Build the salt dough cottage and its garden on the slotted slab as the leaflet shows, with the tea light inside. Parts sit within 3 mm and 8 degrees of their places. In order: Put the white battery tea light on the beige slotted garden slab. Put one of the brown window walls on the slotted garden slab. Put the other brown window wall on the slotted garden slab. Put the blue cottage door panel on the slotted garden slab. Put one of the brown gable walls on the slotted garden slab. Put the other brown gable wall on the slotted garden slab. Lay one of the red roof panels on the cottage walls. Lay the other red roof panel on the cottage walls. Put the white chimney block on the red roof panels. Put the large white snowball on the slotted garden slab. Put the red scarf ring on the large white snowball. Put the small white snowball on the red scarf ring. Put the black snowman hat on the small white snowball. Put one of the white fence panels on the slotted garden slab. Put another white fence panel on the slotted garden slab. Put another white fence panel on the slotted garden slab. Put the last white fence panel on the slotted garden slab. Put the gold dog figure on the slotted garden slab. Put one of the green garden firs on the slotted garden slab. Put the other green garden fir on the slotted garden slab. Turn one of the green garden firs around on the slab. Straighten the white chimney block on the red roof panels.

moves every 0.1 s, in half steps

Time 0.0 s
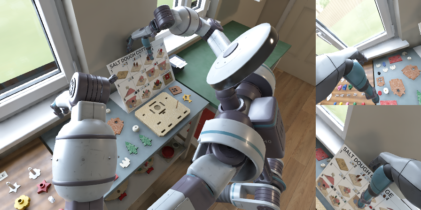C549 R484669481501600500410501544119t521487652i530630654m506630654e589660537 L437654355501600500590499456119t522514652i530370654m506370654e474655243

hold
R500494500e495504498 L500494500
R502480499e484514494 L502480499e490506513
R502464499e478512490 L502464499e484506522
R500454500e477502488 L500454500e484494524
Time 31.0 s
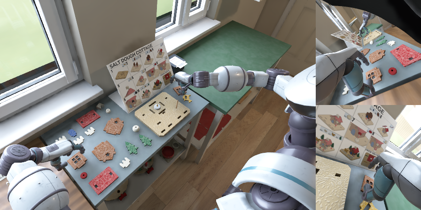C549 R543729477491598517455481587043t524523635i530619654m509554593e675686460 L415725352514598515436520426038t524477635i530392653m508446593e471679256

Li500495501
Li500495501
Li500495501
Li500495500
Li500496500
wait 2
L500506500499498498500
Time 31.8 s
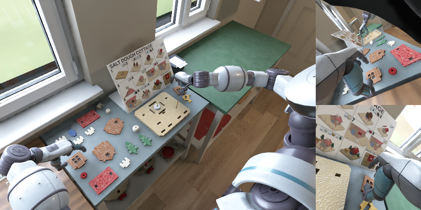C549 R543729477491598517455481587043t524523635i530619654m509554593e675686460 L415725352514598515436520426043t524477635i530382654m508446593e471679256

L501514502
L503526503
L504534505
L504534505
L503530503
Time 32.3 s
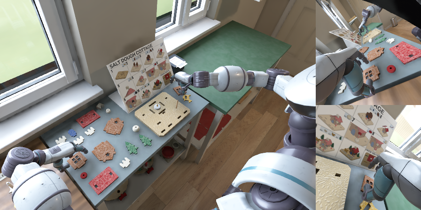C549 R543729477491598517455481587043t524523635i530619654m509554593e675686460 L415731353515598514437521425043t524477635i530382654m508446593e472681257

L500526500
L502524499
L500516500
L500510500
hold
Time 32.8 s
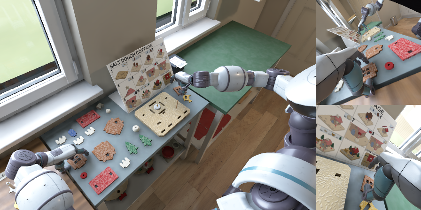C549 R543729477491598517455481587043t524523635i530619654m509554593e675686460 L415736353514598514437520425042t524476634i530382654m508446593e472683258

hold
L501510502502500499500t501500500i491506500
Lt500497499i491509500
Lt500493499i493512500
Lt500490500i498514497
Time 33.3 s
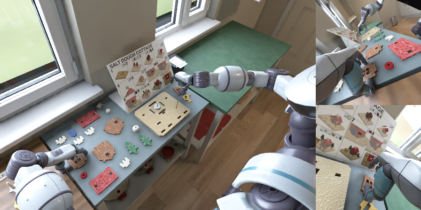C549 R543729477491598517455481587043t524523635i530619654m509554593e675686460 L416736353515598515437521425038t524474633i522385654m508446593e472683258

Lt500493500i500515492
L497508500t500503503i501511497
Lt500505503i501508504m500500498
Lt500502502i501511507m500501496
Lt500499501i501512505
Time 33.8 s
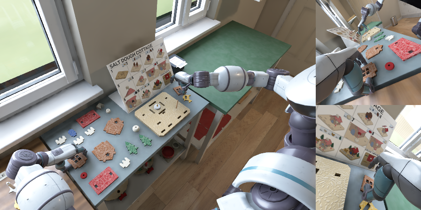C549 R543729477491598517455481587043t524523635i530619654m509554593e676686460 L416735353514598515437520425035t524473635i521389654m508446592e472683258

Lt500497500m500500496
Lt500497498i501512500m500500496
Lt500498499m500500496
Lm500500496
Lm500500496
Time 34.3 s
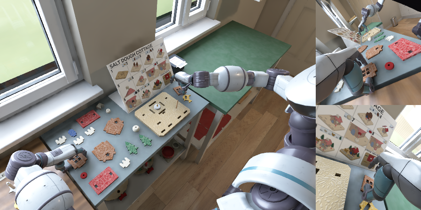C549 R543729477491598517455481587043t524523635i530619654m509554593e675686460 L416735353515598516437522425034t524472635i521389654m509446586e472683258

hold
Lm500500496
hold
hold
L500508500m500499498
L500506500
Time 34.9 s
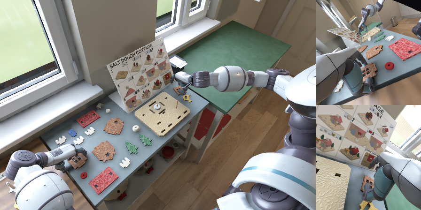C549 R543729477491598517455481587043t524523635i530619654m509554593e675686460 L416735353515598515437521425034t524472635i521389654m509445579e472683258

L500504500
L499502498
hold
L500500500
L500498500
L500496500
L500494500
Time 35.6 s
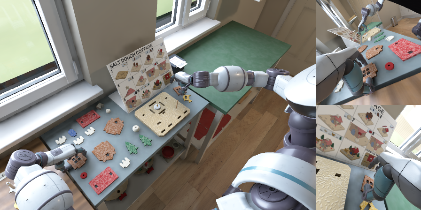C549 R543729477491598517455481587043t524523635i530619654m509554593e675686460 L416735353515598515437521425034t524472636i521390654m509445579e472683257

L500492500
L500488500
L500484500
L500478500
L500474500
